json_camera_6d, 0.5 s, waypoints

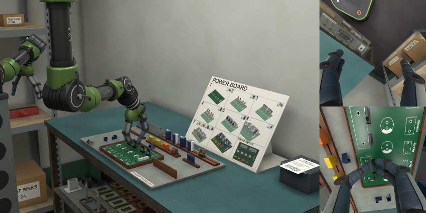R -98 138 1689, -3 97 24, -83 11 -55, 12, tips 0 -15 146, 12 14 147, -12 14 147. L -603 -57 1914, 0 96 28, -94 -10 34, 126, tips 0 75 145, 12 -74 147, -12 -74 147. Base. Camera 654, 0 -96 -28
{"right": {"position": [-0.098, 0.138, 1.689], "rotation": [0.559, 0.220, -0.799, -0.828, 0.110, -0.549], "gripper": 0.012, "thumb": [0.000, -0.015, 0.146], "index": [0.012, 0.014, 0.147], "middle": [-0.012, 0.014, 0.147]}, "left": {"position": [-0.603, -0.057, 1.914], "rotation": [-0.352, 0.263, -0.898, -0.936, -0.099, 0.338], "gripper": 0.126, "thumb": [0.000, 0.075, 0.145], "index": [0.012, -0.074, 0.147], "middle": [-0.012, -0.074, 0.147]}, "base": [0.000, 0.000, 0.000]}

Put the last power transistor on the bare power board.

{"right": {"position": [-0.105, 0.095, 1.715], "rotation": [0.559, 0.223, -0.799, -0.829, 0.122, -0.546], "gripper": 0.013, "thumb": [0.000, -0.015, 0.146], "index": [0.012, 0.015, 0.147], "middle": [-0.012, 0.014, 0.147]}, "left": {"position": [-0.602, -0.057, 1.914], "rotation": [-0.352, 0.263, -0.898, -0.936, -0.099, 0.338], "gripper": 0.126, "thumb": [0.000, 0.075, 0.145], "index": [0.012, -0.074, 0.147], "middle": [-0.012, -0.074, 0.147]}, "base": [0.000, 0.000, 0.000]}
